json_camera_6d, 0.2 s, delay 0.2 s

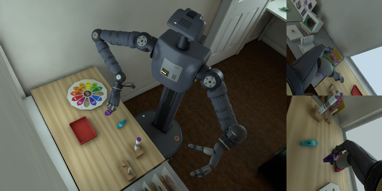R -211 89 1435, -45 65 62, 9 72 -69, 8, tips 15 33 124, 24 56 126, 7 56 125, -10 41 63, -21 39 57. L 211 277 929, -93 12 33, -2 -96 30, 96, tips 15 12 123, 21 -106 124, 4 -106 125, -13 -107 122, -28 -104 102. Base. Camera 1317, 12 -61 -78
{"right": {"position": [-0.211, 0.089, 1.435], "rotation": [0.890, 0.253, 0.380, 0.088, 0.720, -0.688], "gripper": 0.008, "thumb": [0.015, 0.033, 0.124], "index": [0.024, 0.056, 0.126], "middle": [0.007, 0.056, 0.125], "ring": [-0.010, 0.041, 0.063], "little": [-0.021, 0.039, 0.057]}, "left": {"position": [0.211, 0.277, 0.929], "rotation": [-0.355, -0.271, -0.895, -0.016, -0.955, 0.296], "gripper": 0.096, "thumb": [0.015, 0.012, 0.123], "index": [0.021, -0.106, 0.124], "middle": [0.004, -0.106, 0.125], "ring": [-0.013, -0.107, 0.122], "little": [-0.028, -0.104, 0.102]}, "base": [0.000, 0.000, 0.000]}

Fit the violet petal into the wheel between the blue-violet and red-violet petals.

{"right": {"position": [-0.270, 0.044, 1.460], "rotation": [0.835, 0.048, 0.548, 0.376, 0.677, -0.633], "gripper": 0.000, "thumb": [0.015, 0.037, 0.123], "index": [0.023, 0.054, 0.125], "middle": [0.006, 0.054, 0.125], "ring": [-0.010, 0.041, 0.063], "little": [-0.021, 0.039, 0.057]}, "left": {"position": [0.212, 0.277, 0.929], "rotation": [-0.355, -0.271, -0.895, -0.016, -0.955, 0.296], "gripper": 0.096, "thumb": [0.015, 0.012, 0.123], "index": [0.021, -0.106, 0.124], "middle": [0.004, -0.106, 0.125], "ring": [-0.013, -0.107, 0.122], "little": [-0.028, -0.104, 0.102]}, "base": [0.000, 0.000, 0.000]}
